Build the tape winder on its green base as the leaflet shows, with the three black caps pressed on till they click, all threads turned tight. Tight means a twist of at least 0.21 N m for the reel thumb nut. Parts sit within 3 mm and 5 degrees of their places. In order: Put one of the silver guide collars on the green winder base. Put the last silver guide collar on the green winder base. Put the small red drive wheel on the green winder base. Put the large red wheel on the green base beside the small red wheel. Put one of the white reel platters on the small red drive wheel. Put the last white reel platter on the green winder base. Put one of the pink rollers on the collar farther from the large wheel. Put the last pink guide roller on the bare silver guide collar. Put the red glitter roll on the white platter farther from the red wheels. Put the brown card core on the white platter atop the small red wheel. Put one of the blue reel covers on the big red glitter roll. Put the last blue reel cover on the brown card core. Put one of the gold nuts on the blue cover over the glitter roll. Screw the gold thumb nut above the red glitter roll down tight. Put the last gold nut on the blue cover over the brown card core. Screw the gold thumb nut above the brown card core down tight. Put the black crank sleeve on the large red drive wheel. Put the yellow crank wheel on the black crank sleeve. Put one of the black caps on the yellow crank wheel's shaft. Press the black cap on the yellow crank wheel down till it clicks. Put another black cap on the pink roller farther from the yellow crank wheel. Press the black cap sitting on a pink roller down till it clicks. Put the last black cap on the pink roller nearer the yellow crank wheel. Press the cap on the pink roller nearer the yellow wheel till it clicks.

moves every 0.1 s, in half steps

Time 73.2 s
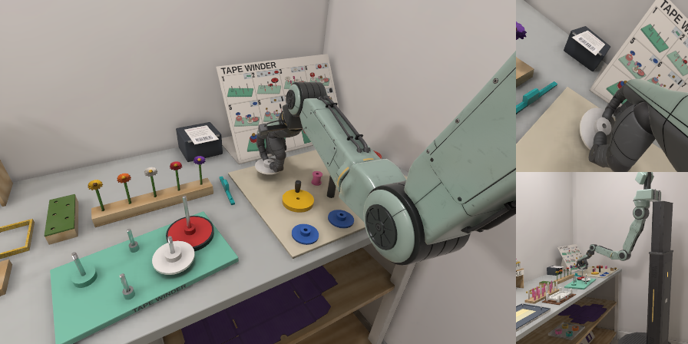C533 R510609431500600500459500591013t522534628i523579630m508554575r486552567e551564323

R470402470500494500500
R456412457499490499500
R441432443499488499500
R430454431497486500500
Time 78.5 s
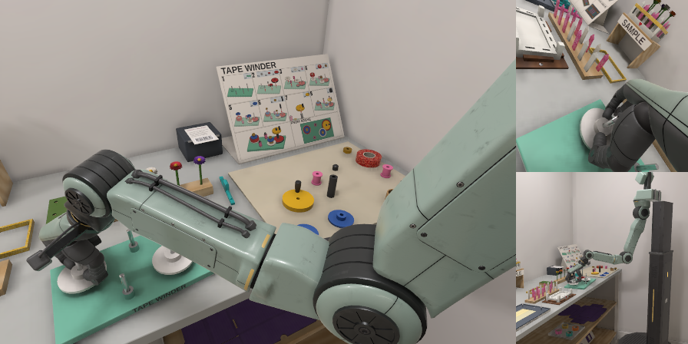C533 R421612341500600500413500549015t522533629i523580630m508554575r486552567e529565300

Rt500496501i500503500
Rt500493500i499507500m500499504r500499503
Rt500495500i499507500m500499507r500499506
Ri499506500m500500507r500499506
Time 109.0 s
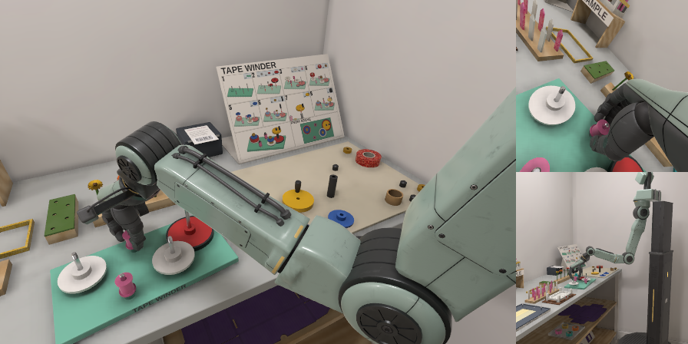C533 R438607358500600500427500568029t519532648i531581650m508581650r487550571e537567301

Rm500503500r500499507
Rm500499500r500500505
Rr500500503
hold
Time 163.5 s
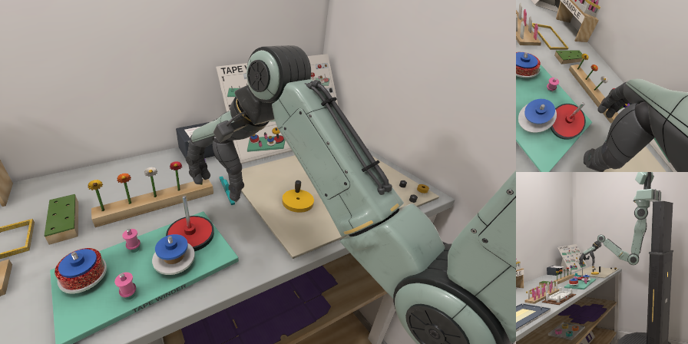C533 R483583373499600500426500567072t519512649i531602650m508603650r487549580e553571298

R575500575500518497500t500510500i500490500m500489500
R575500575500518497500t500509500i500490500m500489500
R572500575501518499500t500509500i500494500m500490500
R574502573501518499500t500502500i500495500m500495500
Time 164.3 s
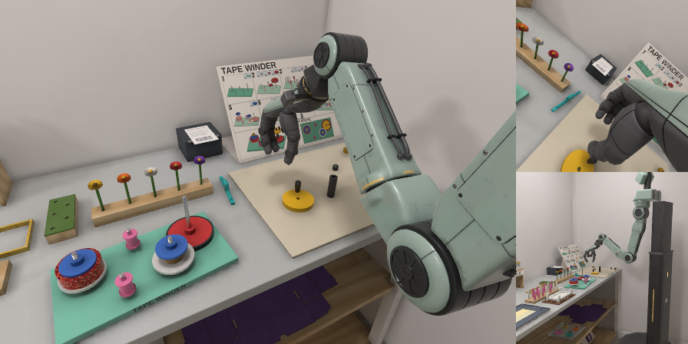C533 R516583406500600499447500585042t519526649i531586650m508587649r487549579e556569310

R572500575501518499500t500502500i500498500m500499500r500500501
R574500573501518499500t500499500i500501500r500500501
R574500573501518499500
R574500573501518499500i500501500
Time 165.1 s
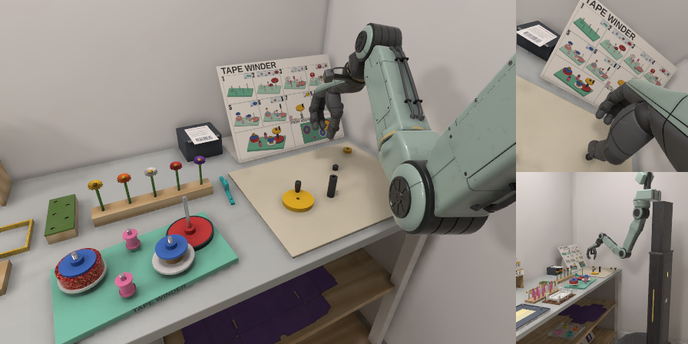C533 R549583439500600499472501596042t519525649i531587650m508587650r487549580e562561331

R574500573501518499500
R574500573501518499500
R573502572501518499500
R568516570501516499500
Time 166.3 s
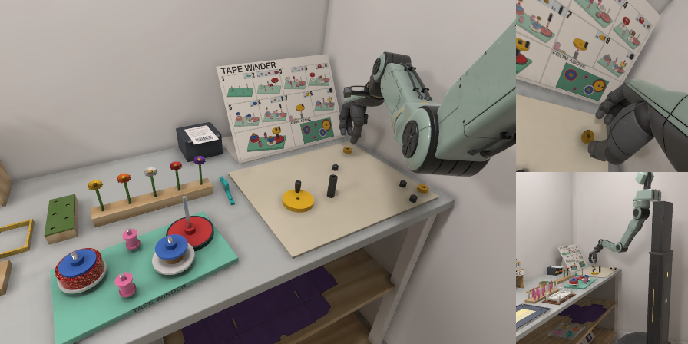C533 R575601465500600500492500600042t519525649i531587650m508587650r487549580e571549350

hold
hold
R500516500t500502500i500498500m500499500
R501532499t500503500
R501542499t501507499i500496499m500497499r500500497
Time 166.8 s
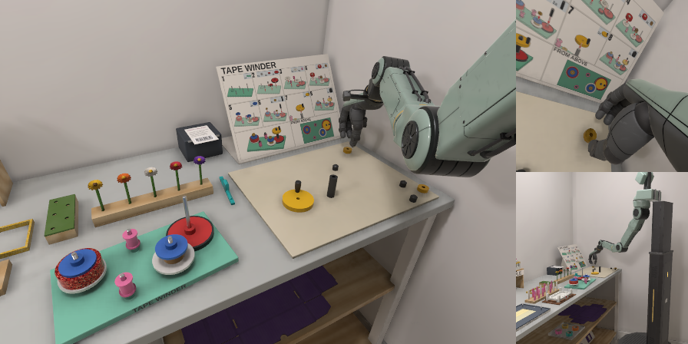C533 R575604465500600500492500600040t519526649i531586650m508586649r487549580e571549350

R500544500t500502500i500498500m500498500r500499500
R500538500t500503500i500496500m500496500r500500501
R499526499m500497501
R499514499t500502500i500499500m500499500r500501500
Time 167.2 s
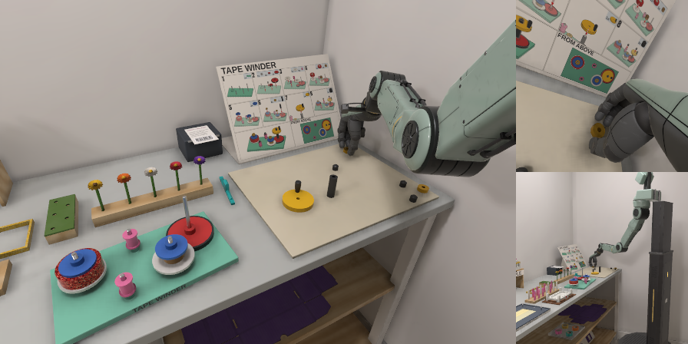C533 R575612465500600500492500600032t520531648i531582650m508583649r487548580e571549350

Rt500499500i500499500
Rt500501500m500499500
Rt500505499i500497499m500497499r500500498
Rt500509498i500496499m500495499r500500496
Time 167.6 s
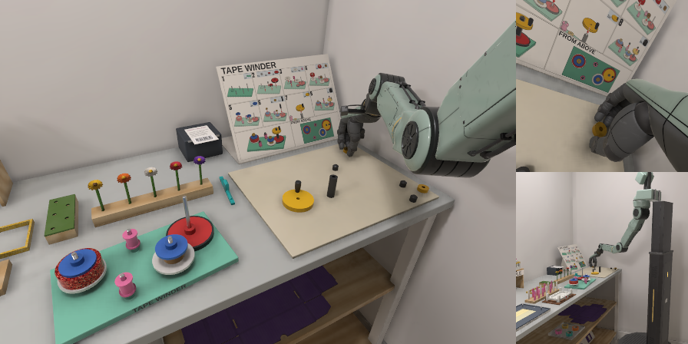C533 R575613464500600500492500600029t520533648i531580650m508581649r487549579e570550350

Rt500508498i500496499m500496499
Rt500506499m500497500r500500497
Ri499497500r500500497
Rm500497499r500500497
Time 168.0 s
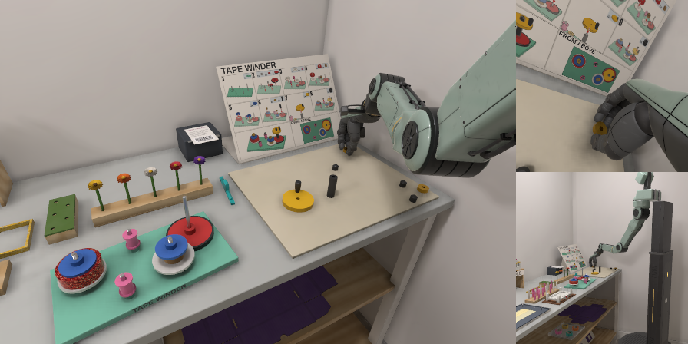C533 R575613464500600500492500600021t520538647i530577649m508578649r487549574e570550350

Rt501505499i499496499m500496499r500500497
R500496500t501506499i500495499r500501497
R500474500i500496499r500501497
R499446499r500501497
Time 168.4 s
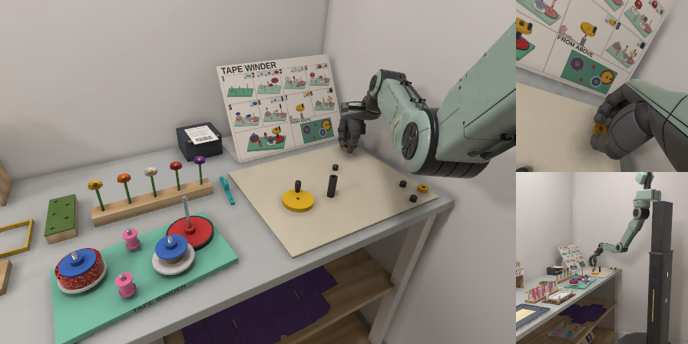C533 R575611464500600500492500600020t520537648i531576649m508577649r487550570e570550349

R492420494500498500500t500507498i499496499
R482404486500494500500m500496499r500501498
R469404474499490501500
R452414462499486501500
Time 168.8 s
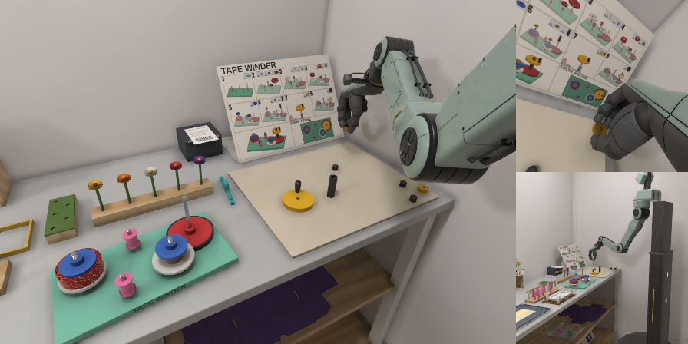C533 R570590460500600501487499599020t520537648i530576649m508576649r487551568e569551348

R436432450499482501500
R424452439497478500500
R417472435497476500500
R413488433499474501500
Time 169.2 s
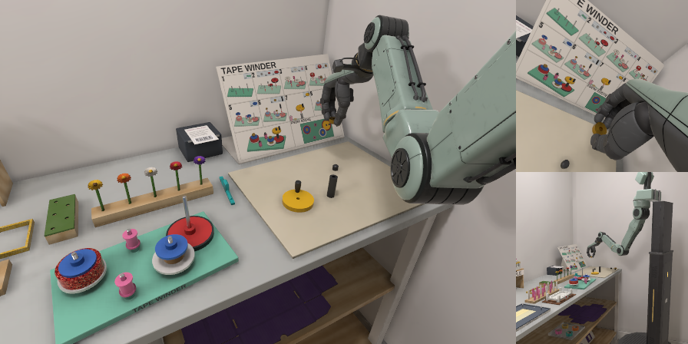C533 R553580447500600501471499596020t520537648i530576649m508576649r487551567e565556341

R413498430499472501500
R413500430497474500500
R413500430497474500500
R412500431499474501500
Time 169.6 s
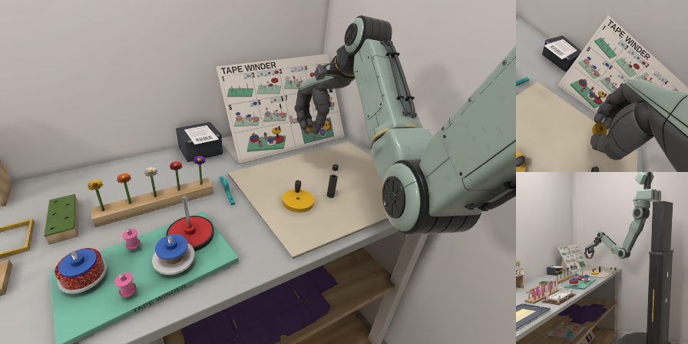C533 R535580432501600501453500588020t520537648i530576649m508576649r487551567e559561332

R413502430499474501500
R413502430499474501500
R413502430499474501500
R412502431499474501500
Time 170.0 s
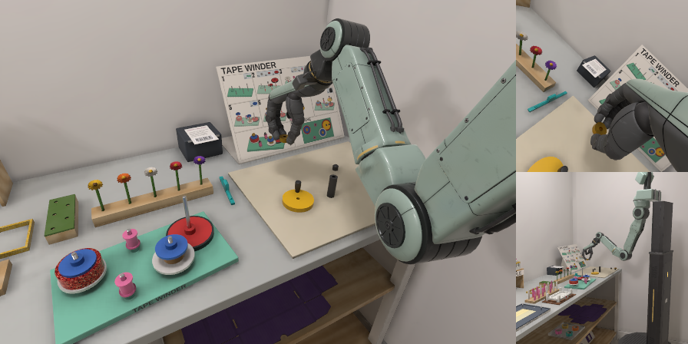C533 R516580417501600501437499578020t520537648i530576649m508576649r487551567e555564323

R413502430497474500500
R414500432499474501500
R414500432499474501500
R413500430499474501500
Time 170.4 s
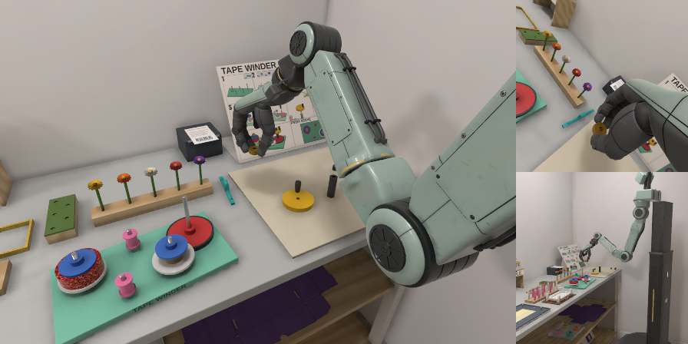C533 R497580402501600501423500564020t520537648i530576649m508576649r487551567e551566317

R413500430499474501500
R414500432499474501500
R414500432499474501500
R416500433499474501500
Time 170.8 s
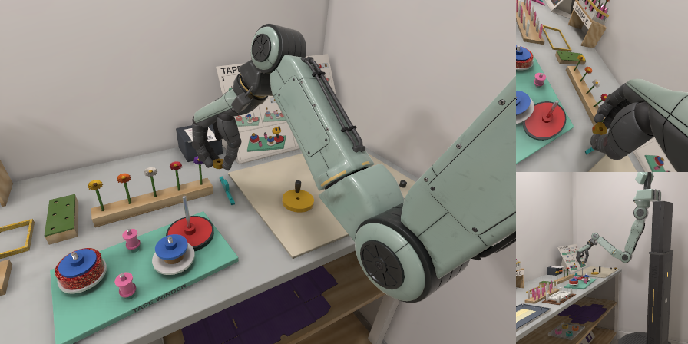C533 R478580387501600501412500548020t520537648i530576649m508576649r487551567e546567314

R417500432499474501500
R414500432499476501500
R414500432499476501500
R414500432499474501500
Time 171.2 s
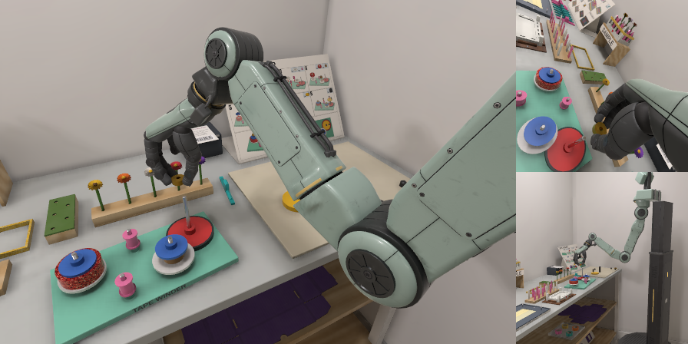C533 R460580371501600500405501530020t520537648i530576649m508576649r487551567e540566312

R416498433499474501500
R416498433499476501500
R414500432500476503500
R416500433500474503500
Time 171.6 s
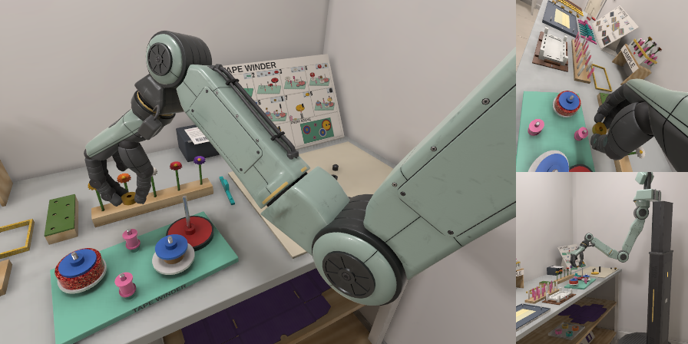C533 R441581356501600501401501512020t520537648i530576649m508576649r487551567e532564311

R416500433499474501500
R417504435499476501500
R427524442500480503500
R443544454500484503500
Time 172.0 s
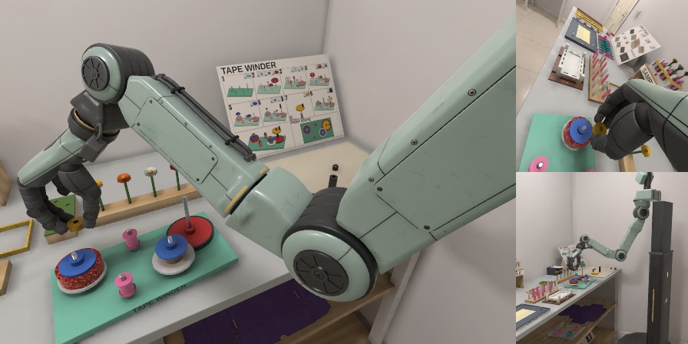C533 R426583344501600500400501496020t520537648i530576649m508576649r487551567e523561310

R469550474499490501500
R490544492
R501526501
R501508501
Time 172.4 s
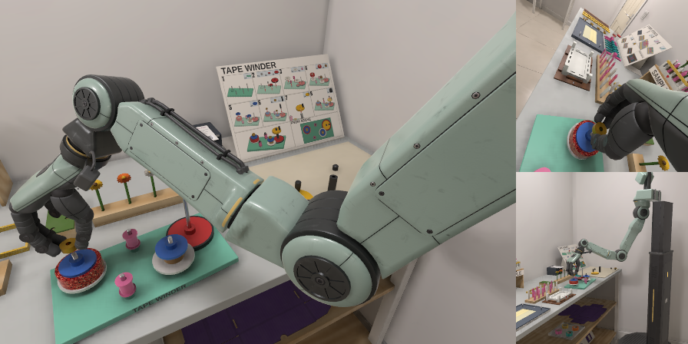C533 R421592340501600500400501492020t520537648i530576649m508576649r487551567e522561309

hold
hold
hold
R501504501
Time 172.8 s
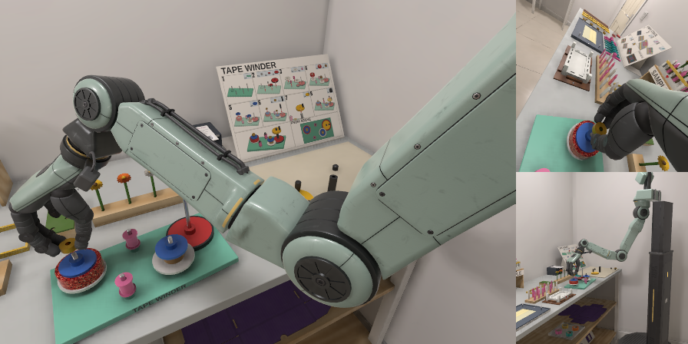C533 R421592340500600500400500492020t520537648i530576649m508576649r487551567e523561309

R501506501
R501508501
R500508500
R501508499
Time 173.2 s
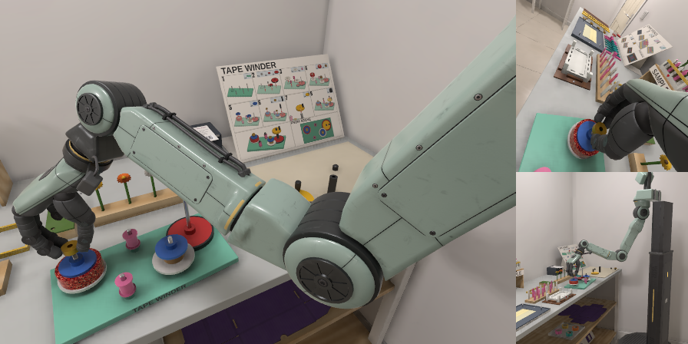C533 R421594341500600500400500492020t520537648i530576649m508576649r487551567e523561309

R501508499
R500508500
R500508500
hold
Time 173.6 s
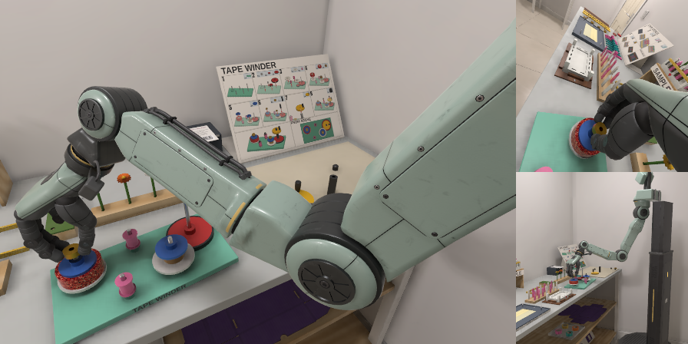C533 R421595341500600500400500492020t520537648i530576649m508576649r487551567e523561308

hold
hold
R500502500t501515496i500493498m499492497r500500501
R500504500
R500504500t500505499i500498500m500498499
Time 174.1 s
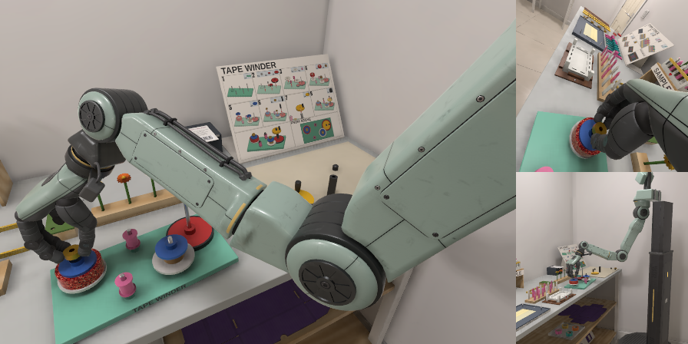C533 R421596340500600500400500492019t520538648i531576649m507576649r487551568e524562308

R500502500t500499500i499501500m501501500r500500499
Rm501502500
Rt500499500i499501500
Rt500499500i500501500m500502500
R500502500t500498500i500503500m500503500
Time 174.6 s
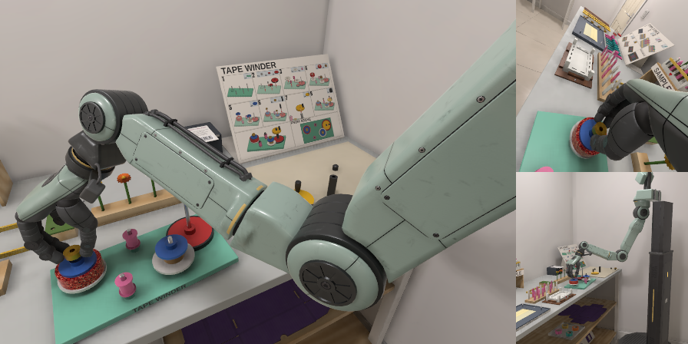C533 R421596340500600500400500492023t520535648i530578649m508578649r487551567e524562308

Rt500498500i500503500
Ri500502500r500500501
Rt500498500m500501500r500498506
R501500501t500498500i500501500r500497508
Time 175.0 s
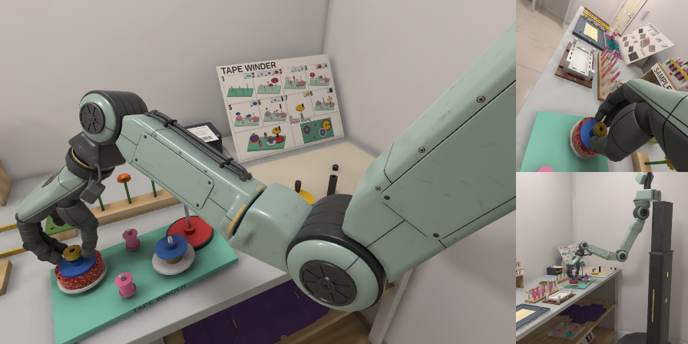C533 R421597340500600500400500492028t520533648i530580649m508580649r487550569e524562308

R507498502t500498501m500501501r500498508
R512498505r500500506
R509500519t500499500r500500504
R502500533i500499500
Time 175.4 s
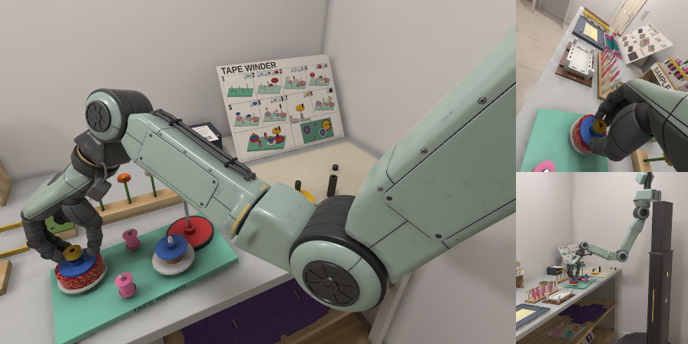C533 R423596342500600500400500492033t519531649i531584650m508582650r487548578e525562309

R506500537i500497500
R519500534i500495500
R531500523
R539500508i499493499
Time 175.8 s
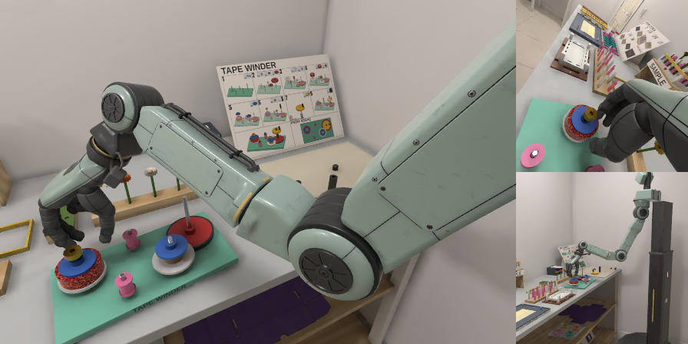C533 R426596349500600500400500492033t519531648i531585651m508581650r487548579e525562311

R539500489i499493499
R531502475500498500500i500494499
R517502466
R505502461
